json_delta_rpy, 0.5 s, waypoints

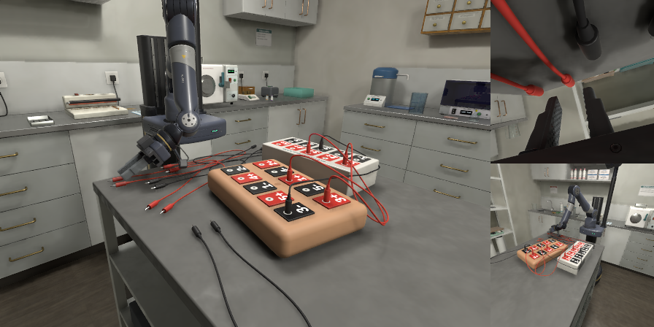R 409 -378 885, -10 -85 -52, 99 -12 1, 28. Base. Camera 1148 -602 1170, -70 63 -34, 66 75 2

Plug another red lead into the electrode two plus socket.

{"arm": {"position": {"x": -0.1, "y": -5.4, "z": -20.6}, "rotation": {"roll": 0.0, "pitch": 0.0, "yaw": 0.1}}}
